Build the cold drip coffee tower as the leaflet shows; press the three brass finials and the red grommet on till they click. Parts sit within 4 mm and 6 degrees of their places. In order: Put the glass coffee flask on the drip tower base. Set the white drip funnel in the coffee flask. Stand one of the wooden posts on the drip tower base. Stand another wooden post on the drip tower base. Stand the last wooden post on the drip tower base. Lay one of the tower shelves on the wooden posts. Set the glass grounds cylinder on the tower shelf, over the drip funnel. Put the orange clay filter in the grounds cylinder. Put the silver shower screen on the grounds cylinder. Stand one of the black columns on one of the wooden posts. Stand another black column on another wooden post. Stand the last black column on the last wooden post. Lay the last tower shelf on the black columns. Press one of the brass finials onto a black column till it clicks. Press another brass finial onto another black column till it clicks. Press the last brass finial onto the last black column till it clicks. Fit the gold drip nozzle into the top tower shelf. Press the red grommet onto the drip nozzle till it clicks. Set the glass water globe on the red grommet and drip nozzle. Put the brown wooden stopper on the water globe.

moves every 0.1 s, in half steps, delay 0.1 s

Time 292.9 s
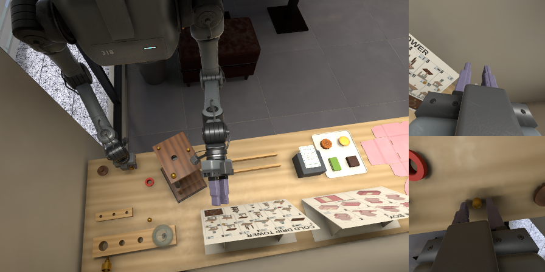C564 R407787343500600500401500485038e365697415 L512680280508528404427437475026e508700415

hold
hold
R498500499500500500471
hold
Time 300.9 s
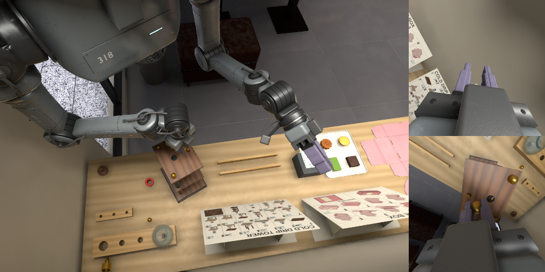C564 R482697333501600499440499420019e392660333 L577640295555528421449437442026e505661411

R511548512
R502528501
R498508499500500500500
hold
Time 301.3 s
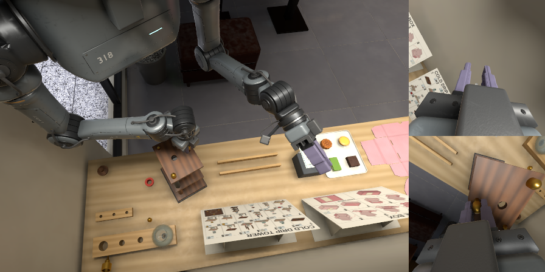C564 R484706336501600500441500419019e394661332 L577640295554528421449437442026e505661411

hold
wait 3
R501500498
hold
hold
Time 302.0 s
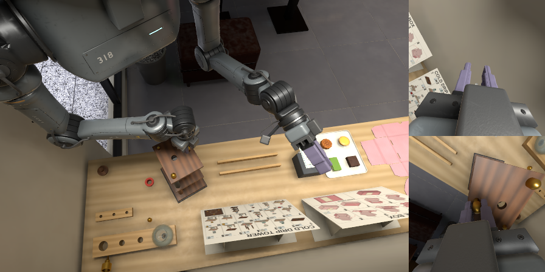C564 R484706336500600500441500419019e394661332 L577640295554528421449437442026e505661411

hold
R501506503
R501514503
R502520501
R500522500
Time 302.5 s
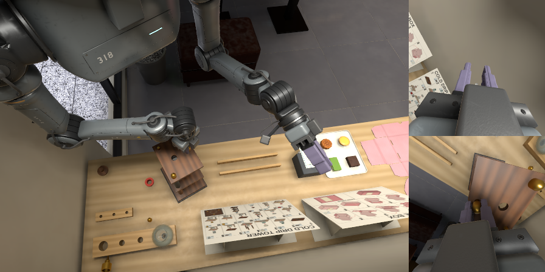C564 R485708336500600500441500419019e394661332 L577640295554528421449437442026e505661411

R500514500502500501500
hold
hold
R498508499
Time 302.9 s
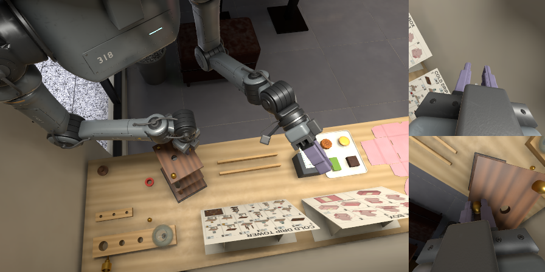C564 R485710336500600500441500419019e394661332 L577640295554528421449437442026e505661411

R500512500
R498518499
R496522501
R496520501
hold
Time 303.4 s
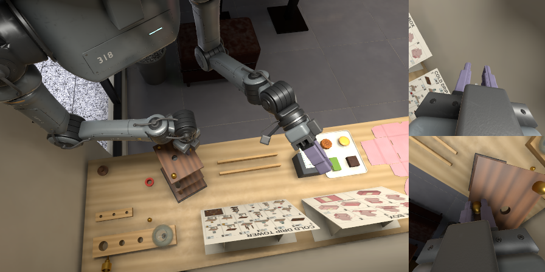C564 R485710336501600500441501419019e395661332 L577640295554528421449437442026e505661411

R496510501
R496502501
R496500501
hold
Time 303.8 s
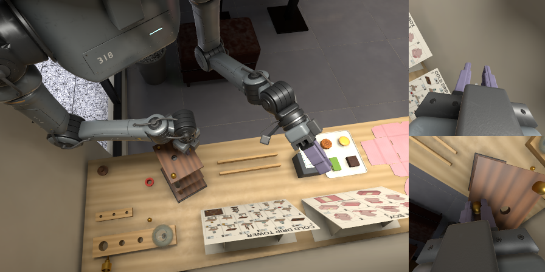C564 R485710336501600500441501419019e394661332 L577640295554528421449437442026e505661411

hold
hold
R500500500499500502515
hold
hold
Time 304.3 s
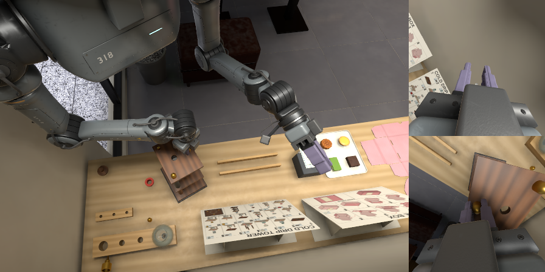C564 R485710336500600500441500419019e394661332 L577640295554528421449437442026e505661411

hold
hold
hold
hold
hold
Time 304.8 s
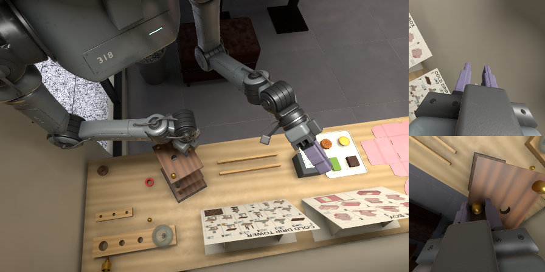C564 R485710336500600500441500419034e395661332 L577640295554528421449437442026e505661411

R500476500
R499452496
R496450474
R492460445499500497500
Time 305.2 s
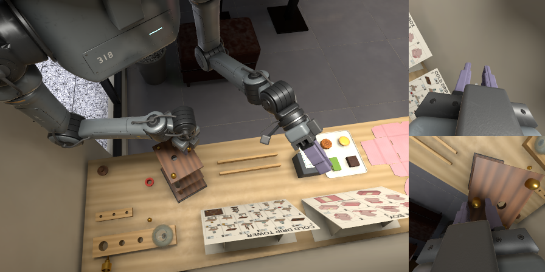C564 R485704335500600500441500419034e395661333 L577640295554528421449437442026e505661411

R493476414493500489500
R491490393485500481504
R487500385483500480500
R480504389487500481500
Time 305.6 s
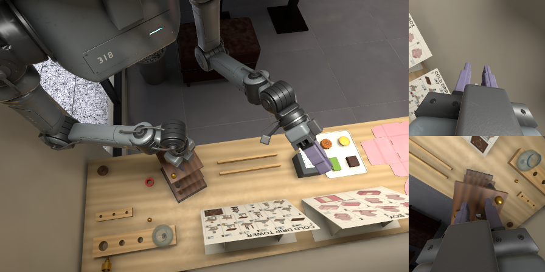C564 R482699315510599493441500419034e390660331 L577640295554528421449437442026e505661411

R467504396488500484500
R448504402488500486500
R430504416493500489500
R416506434
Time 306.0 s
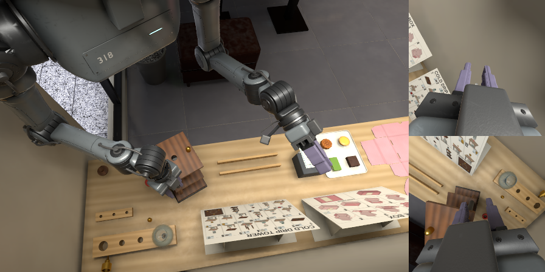C564 R473700293521597485442500419038e380658333 L577640295554528421449436442026e505661411

R406516452
R400526463
R410552474
R428578482499502502500e493490523
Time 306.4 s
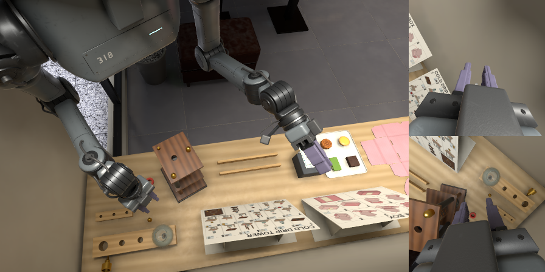C564 R453705283522596485441501419038e384653360 L577640295554528421449437442026e505661411

R448596484e460498481
R459604485
R473608494
R480608496
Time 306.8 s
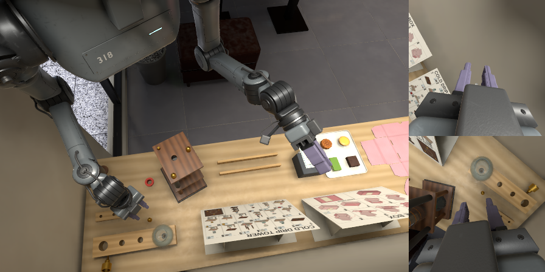C564 R442726280521597485441500419038e381652360 L577640295554528421449437442026e505661411

R485610495
R488610498
R490610499
R492610500
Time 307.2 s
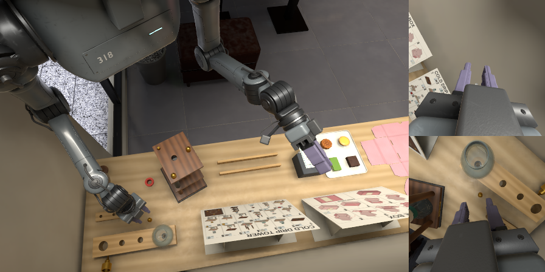C564 R438751279521597485441500419038e378654351 L577640295554528421449437442026e505661411

R496602499
R498592499
R498580499
R500564500
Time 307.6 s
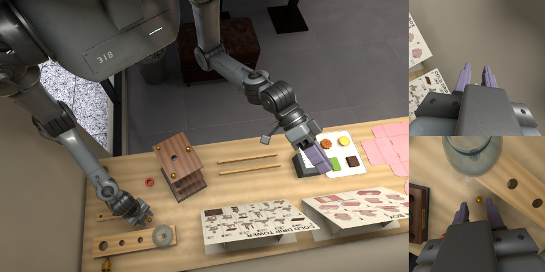C564 R438773279521596485441500419038e385658341 L577640295555528421449437442026e505661411

R500536500
R499510502
hold
hold
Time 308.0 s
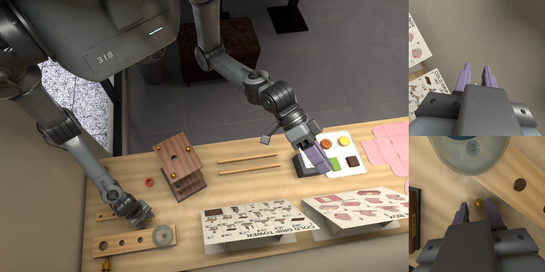C564 R437779279521596485441500419038e389660336 L577640295554528421449437442026e505661411

R500522500
R499542497
R499544497
R498536499
